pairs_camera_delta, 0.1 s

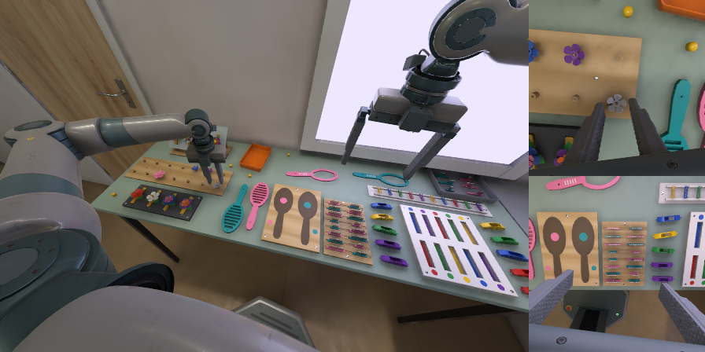R 268 -25 425, 0 68 74, 93 27 -25, 128. L -199 17 721, 0 67 74, 100 0 -1, 36. Base. Camera 592, 0 -67 -74

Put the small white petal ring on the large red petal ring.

R: position x=+0 y=+0 z=+0 | L: position x=+1 y=+11 z=+12 rotation rx=+0.0 ry=-0.1 rz=-0.2 | base forward=+0 left=+0 turn_left=+0.0
